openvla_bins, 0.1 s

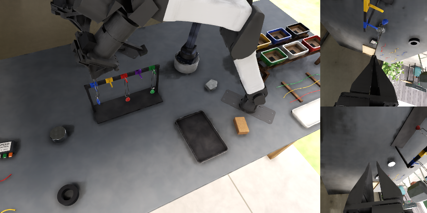R -244 -251 708, -16 79 60, 82 44 -37, 14. L -171 -81 570, -69 53 49, 40 85 -35, 2. Camera 658, 5 -57 -82

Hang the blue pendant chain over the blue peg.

128 128 128 128 128 128 46 128 128 129 128 129 128 6
